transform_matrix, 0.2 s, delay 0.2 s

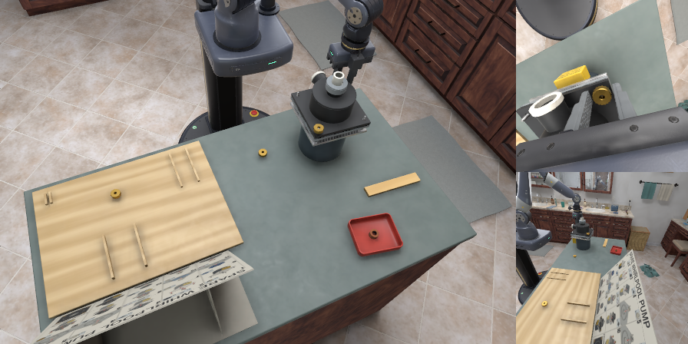R 435 196 1034, 0 0 -100, 5 100 0, 34. Base. Camera 1113 -318 1782, -51 21 -83, 33 94 3
matrix: -0.999 0.049 -0.002 0.435 0.049 0.999 -0.002 0.196 0.002 -0.002 -1.000 1.034; gripper: 0.034
base: 0.000 0.000 0.000

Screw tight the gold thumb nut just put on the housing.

matrix: -0.967 -0.254 -0.002 0.436 -0.254 0.967 -0.004 0.196 0.003 -0.003 -1.000 1.034; gripper: 0.000
